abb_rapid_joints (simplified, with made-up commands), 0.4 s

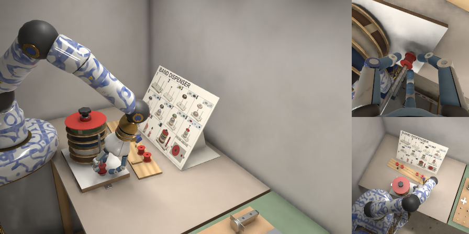R joints 66 46 33 102 -23 68 84, 323 -235 54, -36 30 -88, -30 -93 -20, 42, tips 0 -30 147, 23 13 146, -26 15 147. Torso joints 583. Base. Camera 64 -1043 676, 49 74 -46, 84 -54 4
MoveAbsJ [66.0,46.0,33.0,102.4,-22.7,68.5,83.6], v10, fine, tool0;
g_MoveTo 41.6;
Set_thumb [0.0,-30.5,147.2];
Set_index [22.6,13.2,145.8];
Set_middle [-25.8,14.8,146.8];
Set_torso [583.0];
Set_base [0.0,0.0,0.0];

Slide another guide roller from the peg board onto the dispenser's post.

MoveAbsJ [66.2,45.3,33.2,102.4,-22.3,69.0,83.4], v10, fine, tool0;
g_MoveTo 44.8;
Set_thumb [0.0,-30.5,146.2];
Set_index [26.1,15.0,146.0];
Set_middle [-27.0,15.5,146.8];
